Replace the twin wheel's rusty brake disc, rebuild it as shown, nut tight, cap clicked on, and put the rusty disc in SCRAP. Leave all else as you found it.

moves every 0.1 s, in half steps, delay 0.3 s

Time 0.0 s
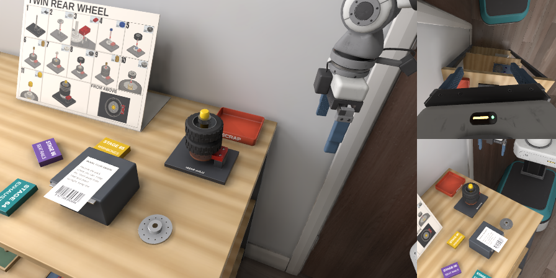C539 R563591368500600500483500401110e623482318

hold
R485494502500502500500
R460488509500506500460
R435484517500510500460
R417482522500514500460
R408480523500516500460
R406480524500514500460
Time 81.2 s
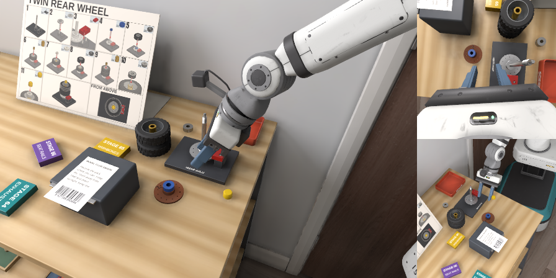C539 R499610365454588510521500598042e595500327

R480516487
R495504496
hold
hold
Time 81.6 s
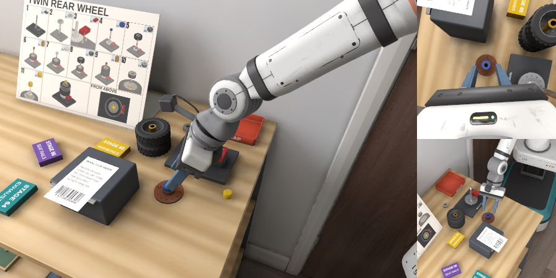C539 R488617358454589506512500599042e583507328

R494512502498498501500
R488524503
R485526502
R488520500
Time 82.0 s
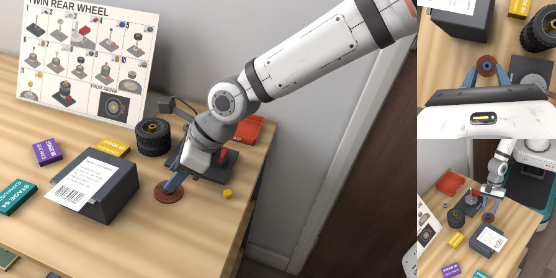C539 R488617358453588506512500599042e583507328

R496510500
hold
hold
R500498500500500500460
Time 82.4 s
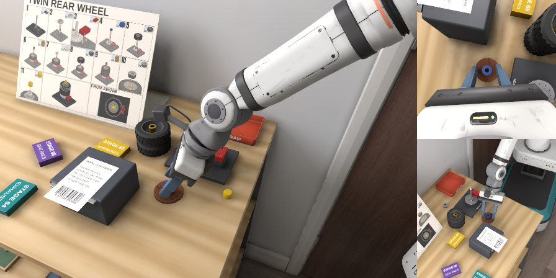C539 R485623358453588505511501599042e579510330

R500500500500500500460
R500500500500500500460
hold
hold
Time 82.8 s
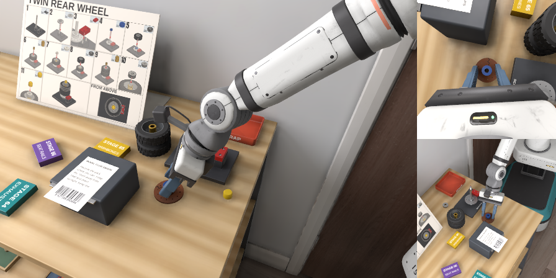C539 R485623358453588505511501599035e578510330

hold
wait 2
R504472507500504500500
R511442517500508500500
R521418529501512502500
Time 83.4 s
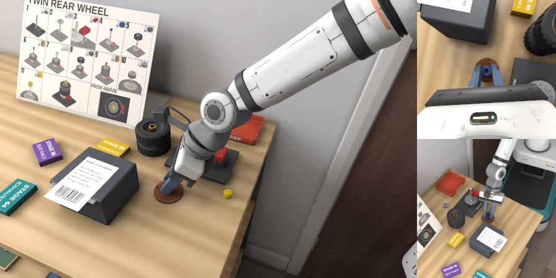C539 R485623358453588505511501599023e578510330

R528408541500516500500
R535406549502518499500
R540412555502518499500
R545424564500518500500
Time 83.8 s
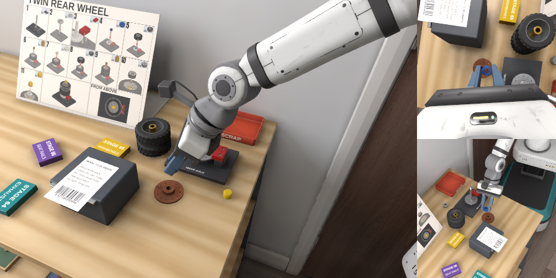C539 R488609363453588508518501598024e585506328

R549440571500516500500
R543472560500512500500
R530500543499510498500
R514508522
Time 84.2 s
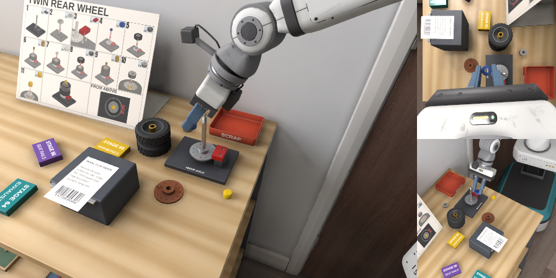C539 R497591376455588514531500595023e597500328

R505504508502502499500
hold
R499500498
hold
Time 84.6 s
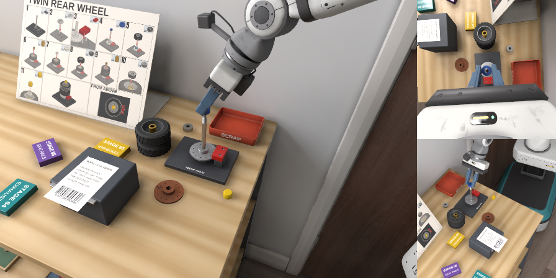C539 R503590384456588517537501593023e600499329

hold
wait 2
R500508500
R500516500
R500520500
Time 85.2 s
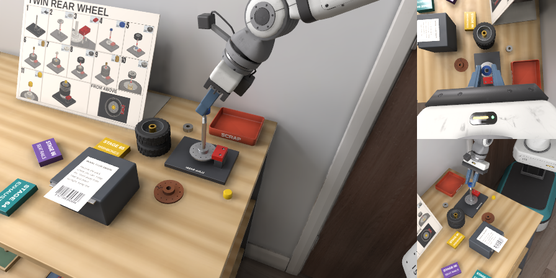C539 R503590383456588517537500593023e600499329

R500516500
R502510499
hold
hold
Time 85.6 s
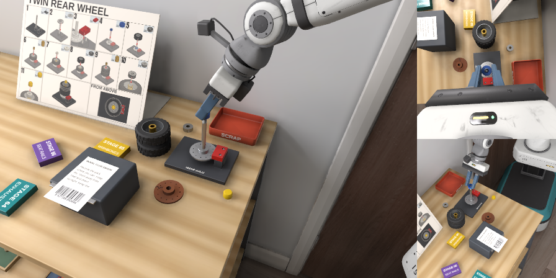C539 R503593383456588517537500593023e599499330

hold
R500518500
R500534500
R500526500
hold
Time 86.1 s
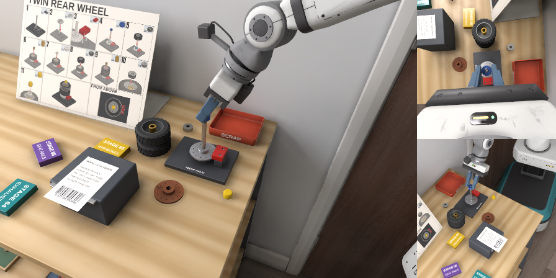C539 R503594383456588517537500593023e599499330

R500500500
hold
hold
hold
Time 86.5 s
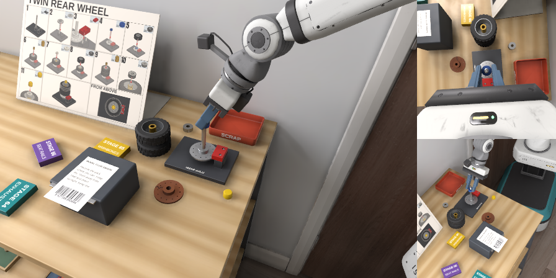C539 R503599383456588517537500593023e597500331

R500524500
R502548499
R500562500
R500560500
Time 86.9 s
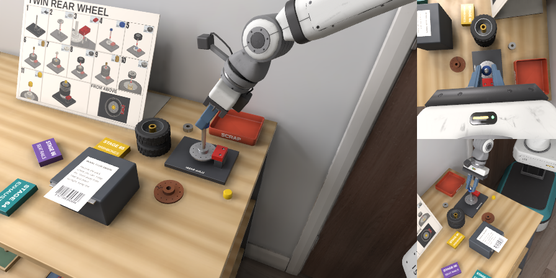C539 R503599383456588517537500593023e597500331

R500548500
R500532500
R502514499
hold
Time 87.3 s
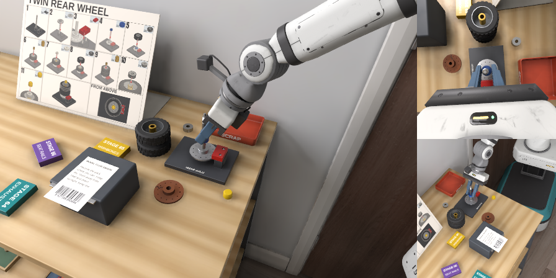C539 R503611383456588517537500593023e592503334

hold
R500500500500500500512
hold
hold
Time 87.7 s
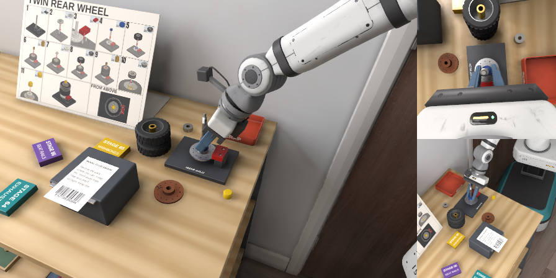C539 R503615383456588517537500593023e590505335

R500498500
hold
hold
hold
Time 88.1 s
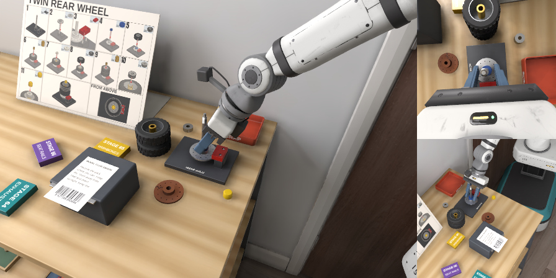C539 R503615383456588517537500593035e590505335

R497478502498496494540
R489458505496492486540
R465454513494490480540
R442466520495486473540
R429478526492486469540
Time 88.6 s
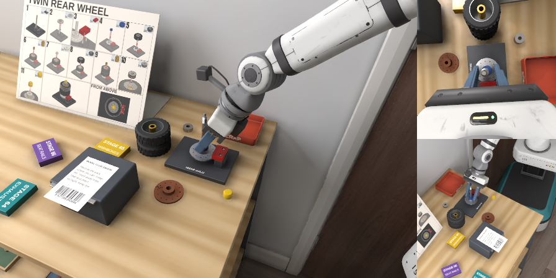C539 R503614383458589516536500593035e590505335

R426484528492486469540
R429494526493486471539
R432502524493486474500
R441508523494488475500
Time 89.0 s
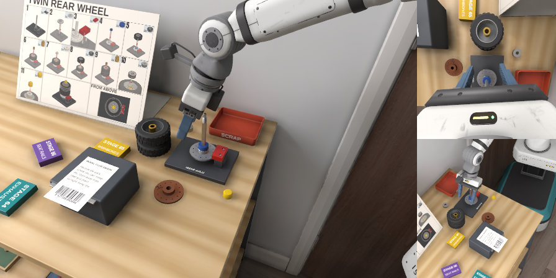C539 R492606387474596509527499596063e581512339

R451514519494490480500
R470514512497492488500
hold
hold
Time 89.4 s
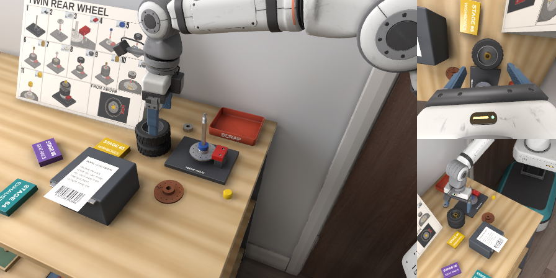C539 R477605393494600502516499599099e561535348

hold
R497522499
R499546498
R500564500
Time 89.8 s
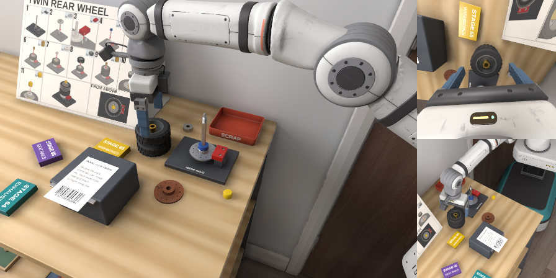C539 R473607395500600500513500599102e555547350

R500568500
R500558500
R500540500
R500518500
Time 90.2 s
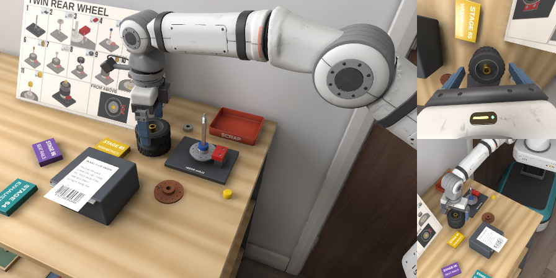C539 R473616395500600500513500599102e555548351

R500506500
hold
R500498500500500500460
R500498500500500500460
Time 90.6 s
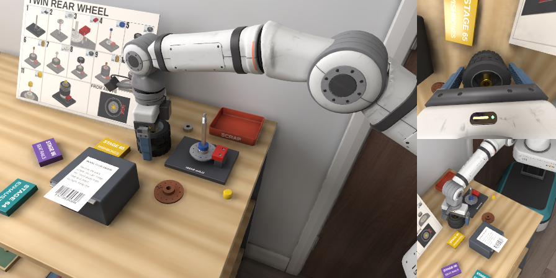C539 R473625395500600500513500599102e554550351

R500498500500500500460
R500498500500500500460
R500500500500500500460
R500500500500500500490
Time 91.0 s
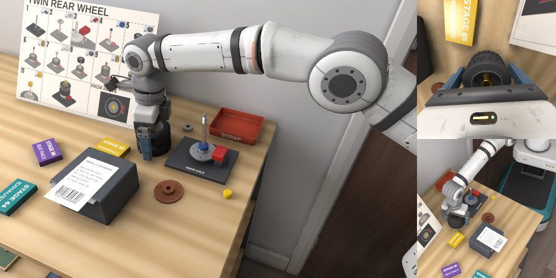C539 R473625395500600500513500599096e554550351

R500500500500500500490
R500500500500500500490
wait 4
R502488499500490500500
R502474499500480500500
R504466500500472500500
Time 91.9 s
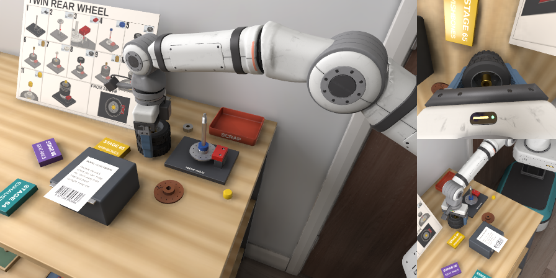C539 R473625395500600500513500599083e554550351

R506468498500466500500
R506472498500464500500
R505472497500462500500
R508472497500462500500
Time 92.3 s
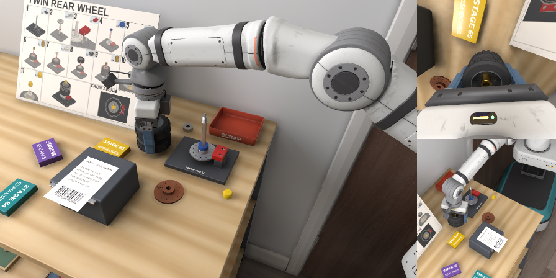C539 R473621394500600500499500600083e554549351

R510474496500464500500
R510474496500464500500
R510472496500464500500
R510474496500464500500
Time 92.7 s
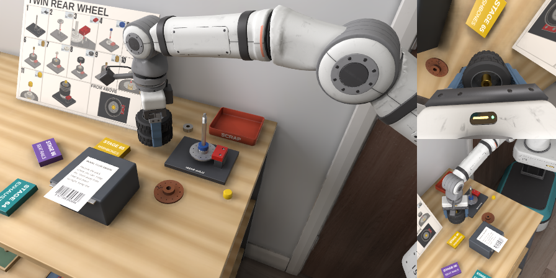C539 R475616394500600500471500596083e556545350

R512474497500464500500
R512474497500462500500
R511474495500462500500
R511474495500464500500
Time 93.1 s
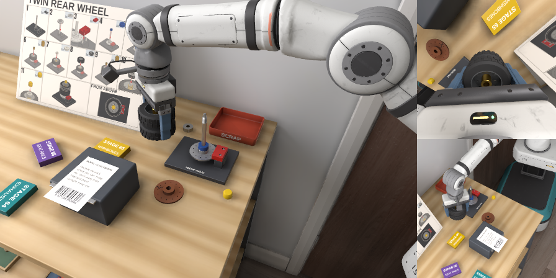C539 R477610393500600500446500584083e558541349

R513476494502464499500
R514476496502464499500
R513474494500464500500
R514476496500464500500
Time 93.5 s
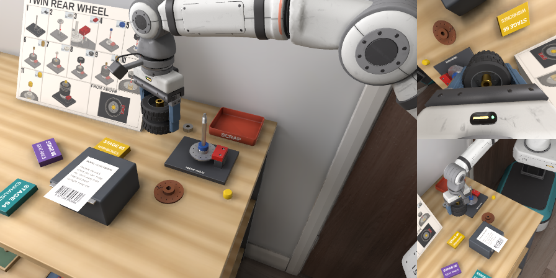C539 R479605392500600500424500566083e560537348

R514476496500464500500
R514478496500464500500
R516478495500462500500
R517476494500462500500
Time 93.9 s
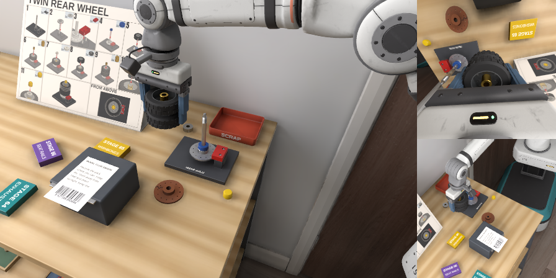C539 R482600391500600500409500542083e563532347

R517476494499464498500
R516478495499464498500
R517482494500464500500
R519480493500464500500
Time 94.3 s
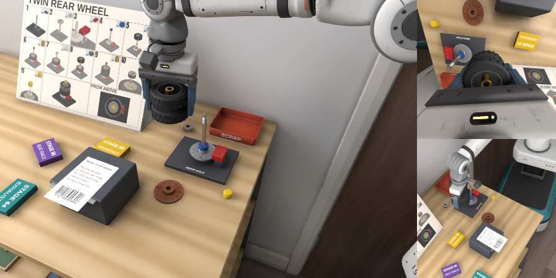C539 R485596390499600500401499515083e566527345

R519480493500464500500
R519482493500464500500
R521484492500464500500
R522482493500462500500
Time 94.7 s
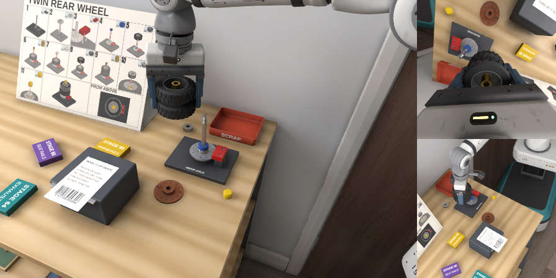C539 R489592389500600500401500487083e570523344

R522486493502462499500
R523488492502464499500
R522490491500464500500
R523492492500464500500
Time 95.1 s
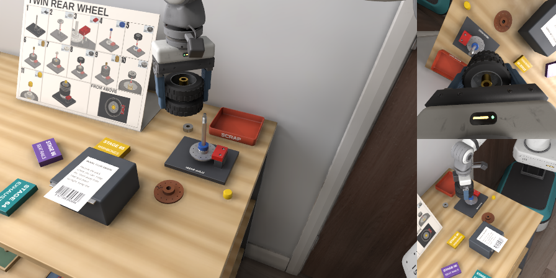C539 R493589387500600500409500459083e574519342

R525496491500464500500
R524498489500464500500
R522502491500464500500
R521506492500466500500
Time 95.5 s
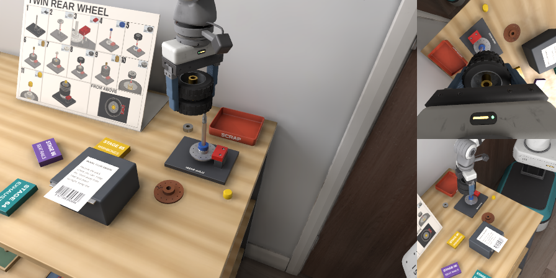C539 R498587385500600500424500436083e578514340

R517510494500470500500
R510506496500482500500
hold
hold
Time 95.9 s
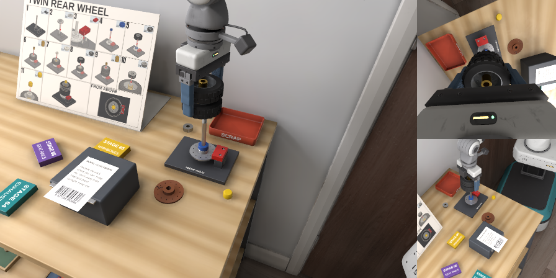C539 R503588383500600500444500417083e582510338

hold
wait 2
R500506500
R500514500
R500518500
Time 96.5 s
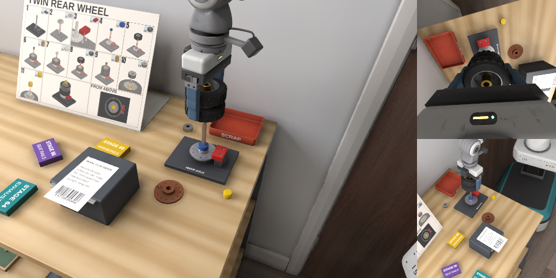C539 R504589383500600500450500413083e583510338

R500514500
R500510500
hold
hold
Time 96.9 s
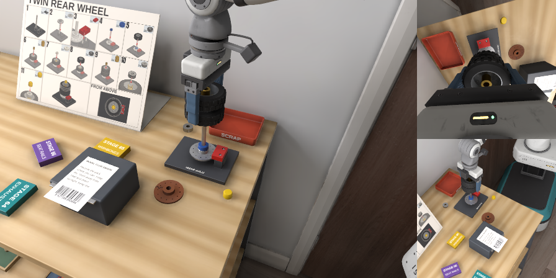C539 R504592383499600500450500413083e582510338

R500504500
R500498500
hold
R497500499
hold
R499500498
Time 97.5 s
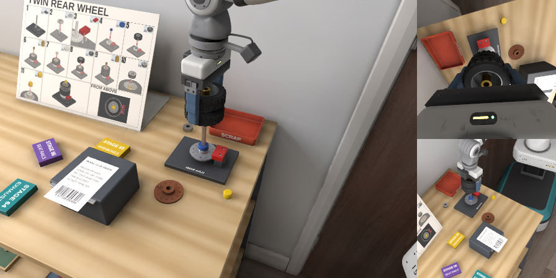C539 R504592383500600500450500413083e582510338

R501500497500500500500
R503500498
hold
R506500501
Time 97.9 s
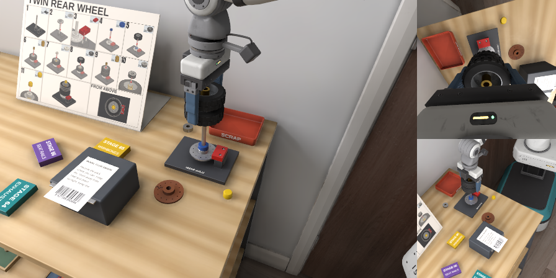C539 R504592383500600500450500413083e582511338

R502498503
R499496503
R498496504
hold
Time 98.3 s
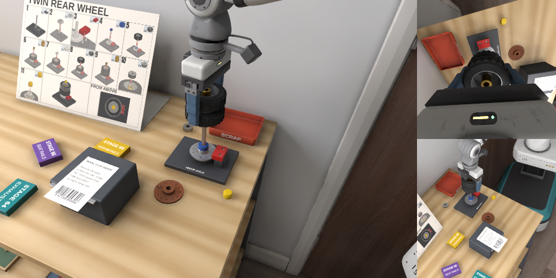C539 R504592383500600500450500413083e582510338

R497496502
R496496500
R497500499
R498502501
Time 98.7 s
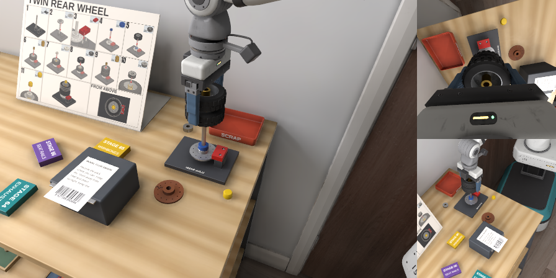C539 R504592383500600499450499413083e582511338

hold
hold
R498502501
R498504501
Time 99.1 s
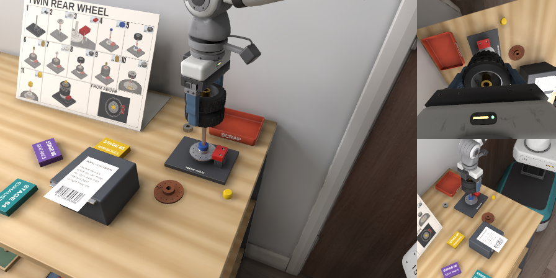C539 R504593383500600500450500413083e582511338

hold
hold
hold
R500524500
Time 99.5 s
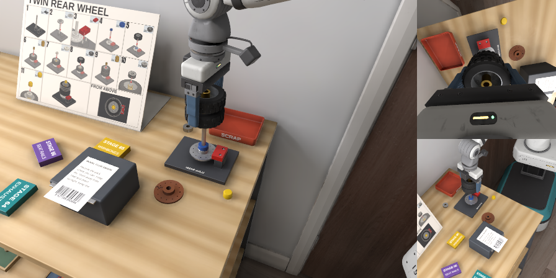C539 R504593383500600500450500413083e582511338

R500544500
R498534501
hold
hold
R498524501
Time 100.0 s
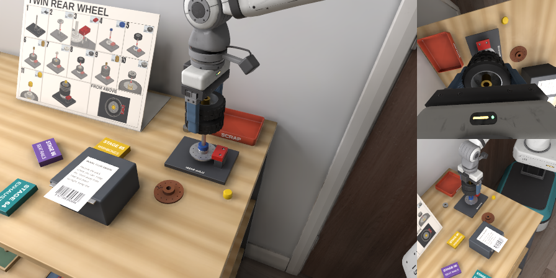C539 R504599383500600500450500413083e581512339

R498546501
R498536501
R498510501
hold
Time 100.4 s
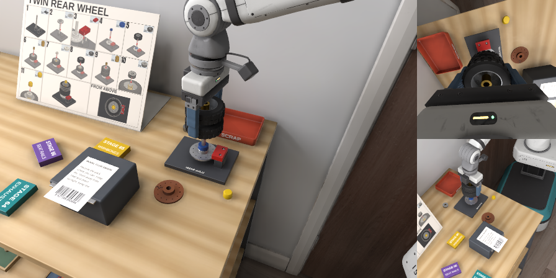C539 R504602383500600500450500413083e580512339

hold
R500512500
R500524500
R500526500
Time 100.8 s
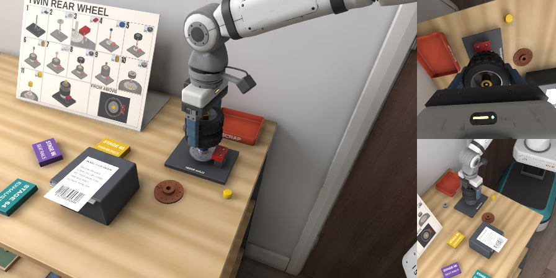C539 R504607383500600500450500413083e579514340

R500516500
R500506500
R500500500
hold
